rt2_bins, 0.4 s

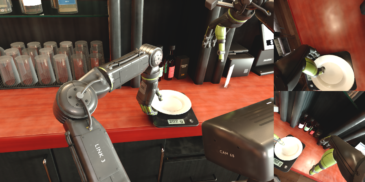R 470 -98 1367, 0 0 -100, 100 0 0, 96, tips 15 -12 123, 21 106 124, 4 106 125, -13 107 122, -28 104 102. L 488 78 1147, 22 -62 -75, 26 -70 66, 31, tips 15 -24 124, 21 -70 126, 4 -70 125, -13 -71 122, -27 -72 109. Camera -146 256 1628, 83 -13 -55, -14 -99 3

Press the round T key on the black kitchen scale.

0 128 128 128 128 128 128 120 171 205 98 132 155 109 128 159 115 125 151 116 122 136 121 128 128 128 128 128 128 172 128 128 128 128 128 128 128 128 128 128 128 128 128 128 128
